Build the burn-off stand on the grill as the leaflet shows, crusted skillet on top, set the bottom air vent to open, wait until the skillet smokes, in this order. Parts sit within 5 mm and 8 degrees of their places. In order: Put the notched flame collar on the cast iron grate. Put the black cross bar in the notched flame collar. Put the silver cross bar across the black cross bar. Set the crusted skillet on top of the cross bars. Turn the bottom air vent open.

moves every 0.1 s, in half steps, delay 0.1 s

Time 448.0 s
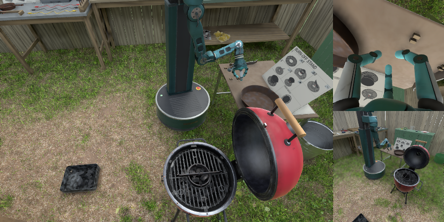C549 R647716519533594493514502599038t500472653i523513652m476514653e567678530

R539490594503484499500
R537490597501484498500
R534490598501484498500
R531490596503486499500
R529488595503486499500
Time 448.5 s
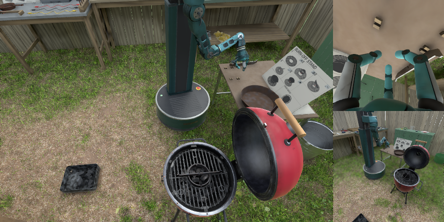C549 R658714545534594499499501600038t500472653i523513652m476514653e578673540

R525490590500486500500
R519492580500488500500
R514494565501490498500
R509494547503492499500
R504496524
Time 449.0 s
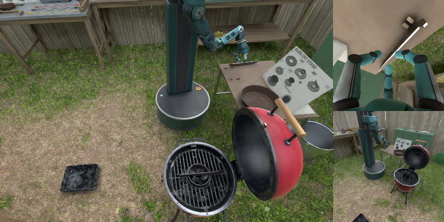C549 R664711568534594503488501599038t500472653i523513652m476514653e585666551

R502498508
hold
hold
R498510503
R497522510498502499500
